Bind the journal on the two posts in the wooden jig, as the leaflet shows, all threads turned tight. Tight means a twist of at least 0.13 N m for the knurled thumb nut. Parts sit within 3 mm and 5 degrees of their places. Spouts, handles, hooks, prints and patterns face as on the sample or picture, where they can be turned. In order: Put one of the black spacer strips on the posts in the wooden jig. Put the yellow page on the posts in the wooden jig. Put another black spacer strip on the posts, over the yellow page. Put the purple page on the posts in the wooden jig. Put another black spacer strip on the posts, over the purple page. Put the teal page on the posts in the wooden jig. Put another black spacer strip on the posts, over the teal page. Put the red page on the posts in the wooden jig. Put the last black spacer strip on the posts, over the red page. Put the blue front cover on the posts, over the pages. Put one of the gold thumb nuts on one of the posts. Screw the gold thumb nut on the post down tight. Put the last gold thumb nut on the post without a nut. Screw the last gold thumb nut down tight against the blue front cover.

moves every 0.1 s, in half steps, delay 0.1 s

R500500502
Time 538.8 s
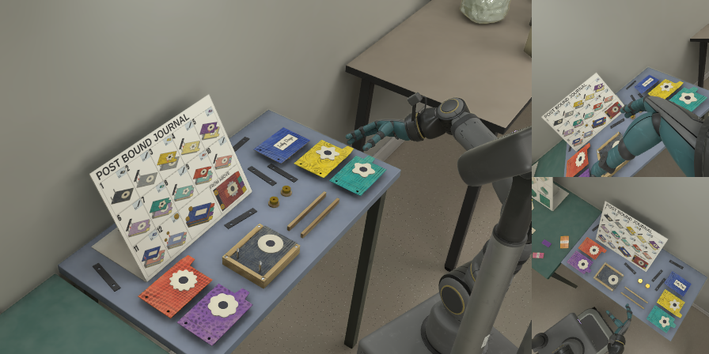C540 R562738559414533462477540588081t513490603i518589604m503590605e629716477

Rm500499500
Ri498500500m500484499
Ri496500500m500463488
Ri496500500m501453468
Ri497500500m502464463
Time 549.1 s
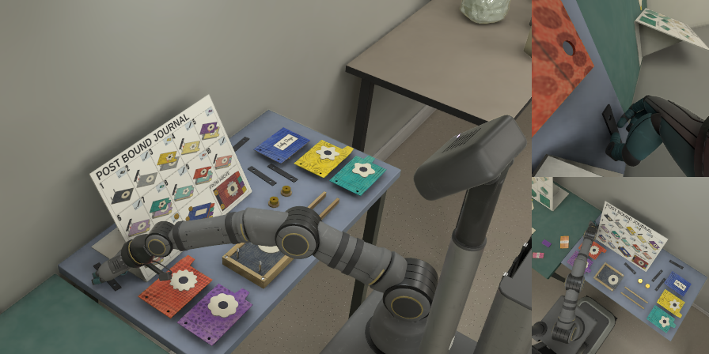C540 R418818527467580550416500445005t515525591i515549593m505537562e528757506

hold
Rt501509497i502492496m500500497
Rm500500497
R500496502
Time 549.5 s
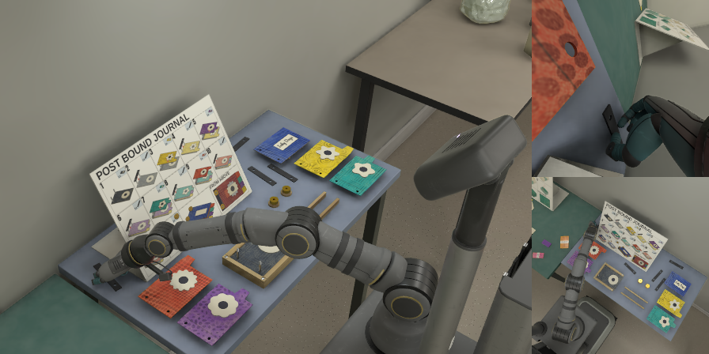C540 R418818527467580550416500445005t514525591i515550592m506537559e528757506

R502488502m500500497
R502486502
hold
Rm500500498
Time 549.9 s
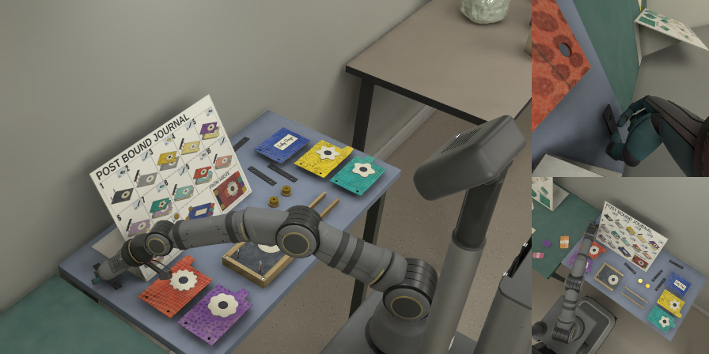C540 R418817527467580550416500445005t515525591i516550592m506537556e528756506

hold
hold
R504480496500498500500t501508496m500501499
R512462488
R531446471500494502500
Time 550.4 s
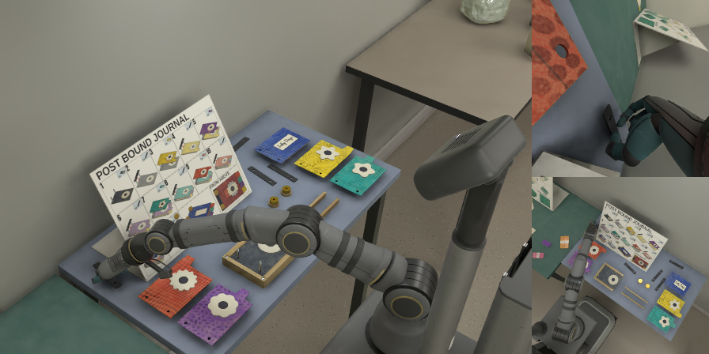C540 R418816527467580550416500445005t515525591i516550592m506537554e528755506

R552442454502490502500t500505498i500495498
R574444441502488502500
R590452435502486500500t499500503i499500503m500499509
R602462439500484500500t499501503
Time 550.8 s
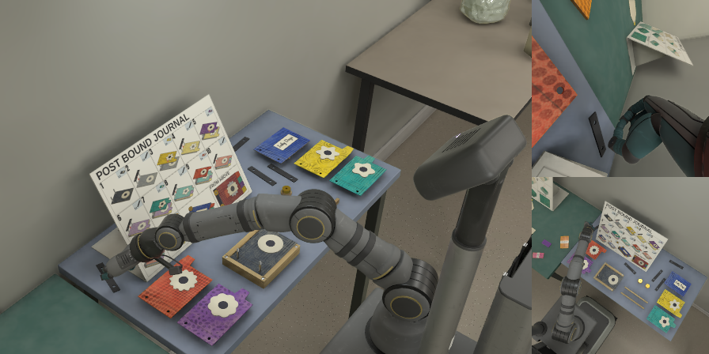C540 R426806520463579549419500441000t516533588i516542589m506538553e536742505

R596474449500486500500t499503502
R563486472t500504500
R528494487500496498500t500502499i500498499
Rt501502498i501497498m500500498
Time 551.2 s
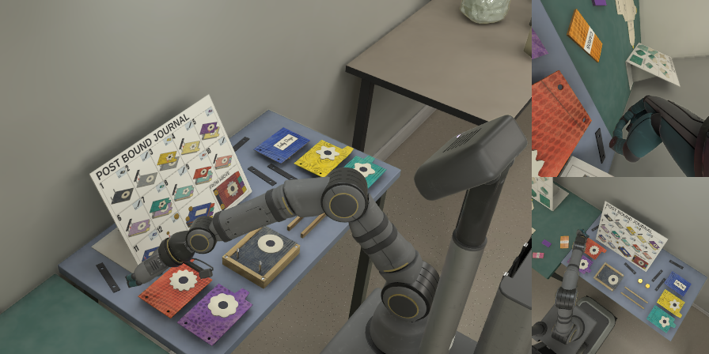C540 R441801511459578547424499435000t514534591i516543592m506536562e549728505

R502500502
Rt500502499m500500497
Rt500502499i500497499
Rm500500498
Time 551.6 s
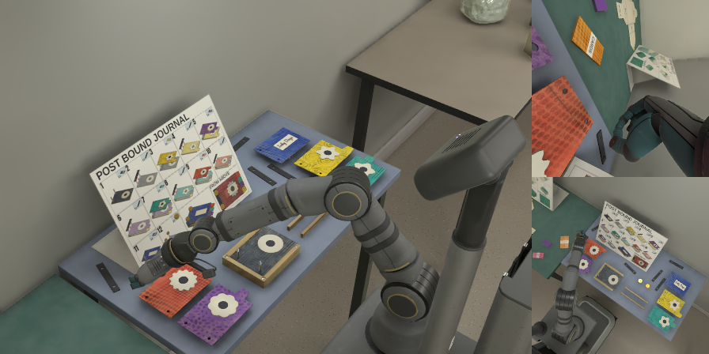C540 R442801510459579546425500434000t515534590i517543591m506537560e550728505

R486498506t500500499i500500499
R462498513498504498500t500494500i499507500m500500501
R433500524494508496500t499488500i498515500
R407500535490510492500t500487501i498515500
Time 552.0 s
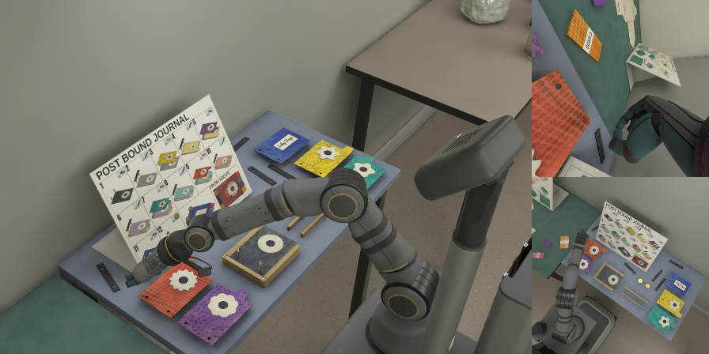C540 R438801512461579546424500435000t515531590i516546591m506537559e548729505

R401502541490512492500m500500502
R411504543490512494500m500500503
R423506539492512494500t500498500
R443516540492512494500
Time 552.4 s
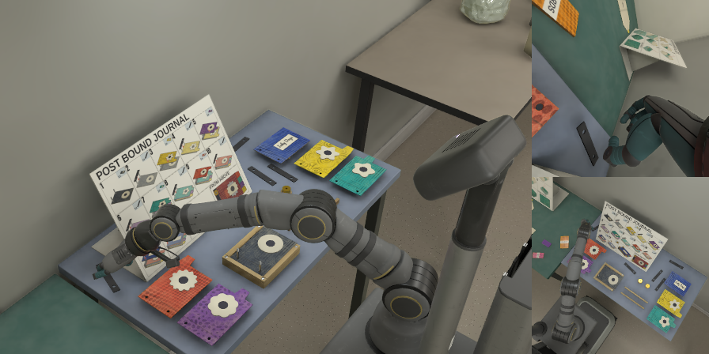C540 R424802517467584544420500440015t514520591i514559591m506536561e534744505

R473542541492512494500
R501560538490512496500
R515564528492508498500
R514550514496506498500
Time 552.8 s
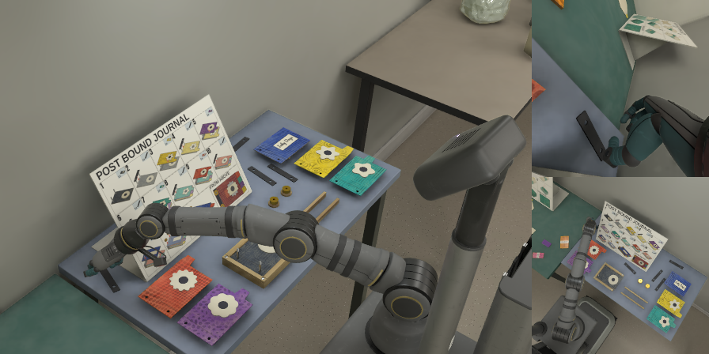C540 R418810524475588541415500447016t514519591i514559591m506537562e527759505

R510530504
hold
hold
hold
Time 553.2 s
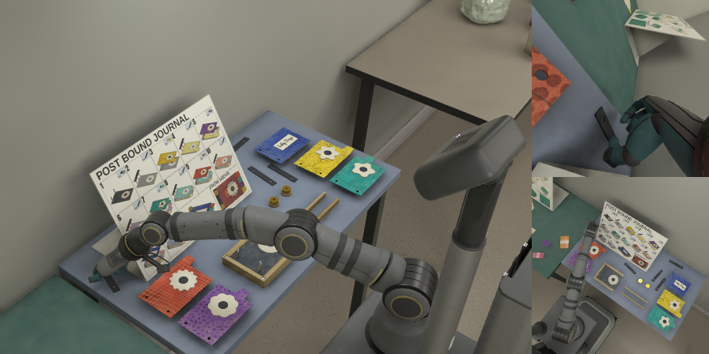C540 R419815525476588540415501448016t514519591i514559591m506537562e527759507

R500506504
R500514506
R500518506498500502500
R500516504t500503500i500498501
R500510504t500505500i500496501
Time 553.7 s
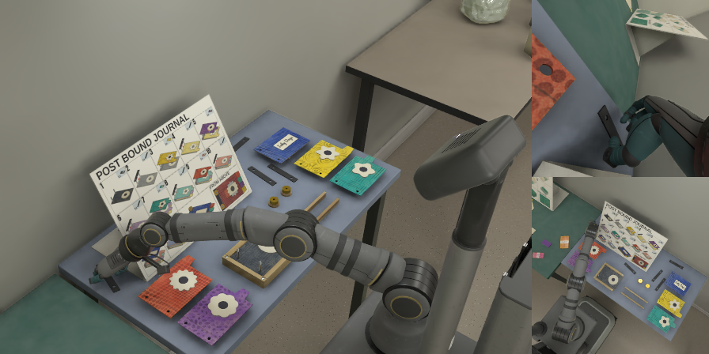C540 R419817526476588540415500448016t514519591i514559591m506537562e527760507

R500506502500500500500i500495500
Ri501495500
R502498500t501502500i501495500
R502490500t500502500i500495500
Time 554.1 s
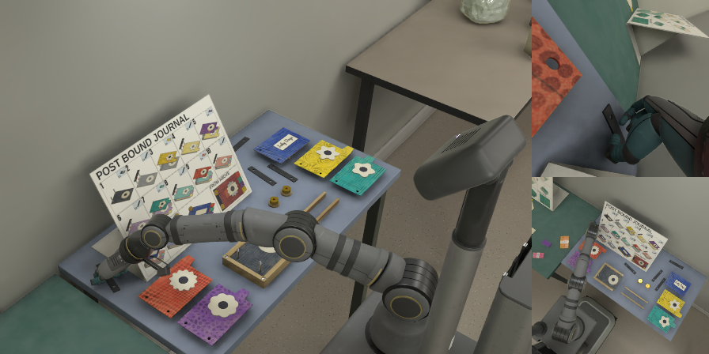C540 R419819526475588540415500448010t514523591i514555592m506537562e527761508

R502484502t500502500i500495500
Rt500503500i501495500
Rt500503500i501495500
Rt500503500i501495500
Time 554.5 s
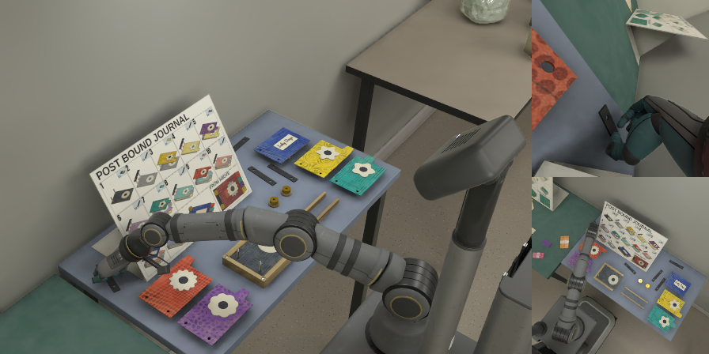C540 R419817526475588540415500448005t515526591i515549592m506537562e527760508

Rt500504499i500495499
Rt500504499
Rt500500499i499506500
Rt500493500i499513500
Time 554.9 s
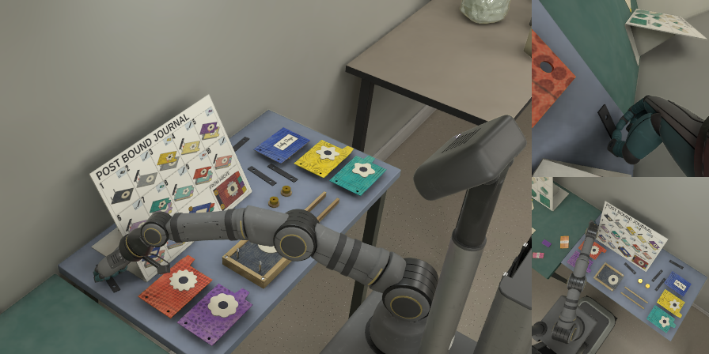C540 R419817526475588540415500448000t515530590i516543591m506537562e527760508

Rt499490501i498514500
hold
hold
Rt500499500
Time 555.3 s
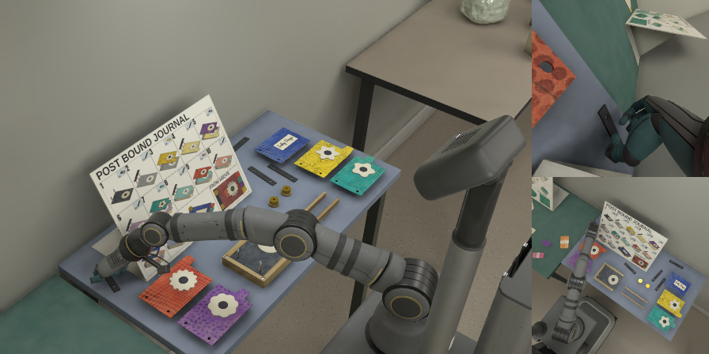C540 R419817526475588540415500448010t514524591i515555591m506537562e527760508

hold
R502504500
R502510502t500503499i500497500
R502510502t501505499i501495500
R500506502
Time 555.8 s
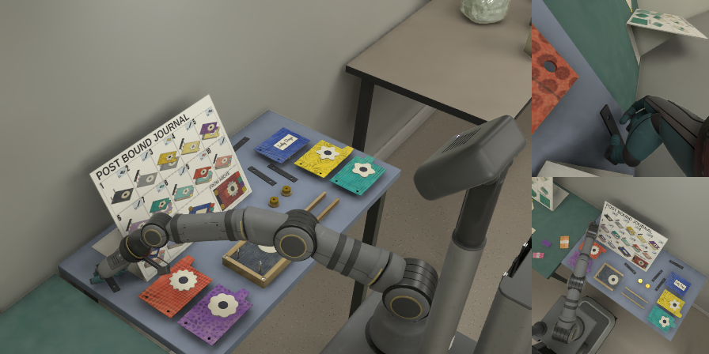C540 R419818526475588540415500448012t514522591i514557591m506537562e527760508

Rt500503500i500495500
Ri500495500
Rt500501500i501495500
Rt500498499i500499499
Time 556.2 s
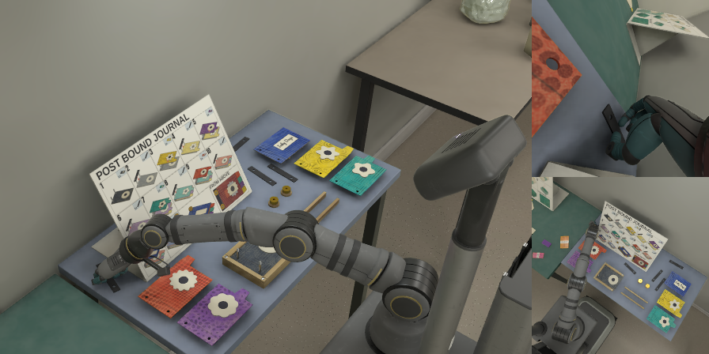C540 R419819526475588540415500448005t515526591i515551592m506537562e527761508

R502492502t500502498i500497498m500500499
R502486502t501506497i501495496m500500497
R502484502t501507497i501494497
Rt501508497i502493497m500500497
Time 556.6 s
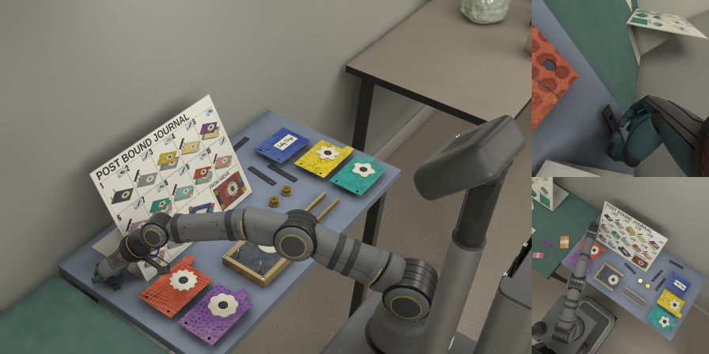C540 R419818526475588540415500448006t515525590i515550591m506537560e527761508

Rm500500497
Ri501492497
Rm500500497
R502496500
